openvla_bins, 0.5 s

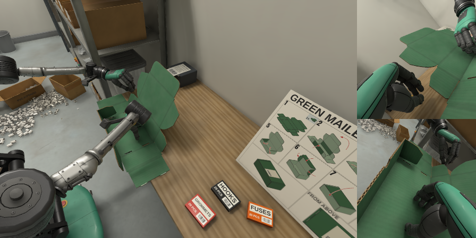R -178 53 752, -1 70 71, -40 -66 64, 48, tips 16 16 125, 22 82 126, 4 76 125, -13 77 122, -28 79 109. L -233 -148 906, 68 63 37, -68 36 64, 1, tips 15 -37 124, 23 -55 126, 7 -51 126, -10 -40 66, -21 -39 59. Base. Camera 1394, 1 -70 -72

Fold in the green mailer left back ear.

128 128 128 128 128 128 81 127 129 128 127 124 127 128 128 128 128 128 128 128 128 128 125 150 109 126 132 126 0 129 115 123 127 135 126 127 134 125 128 128 126 129 128 127 128 128 128
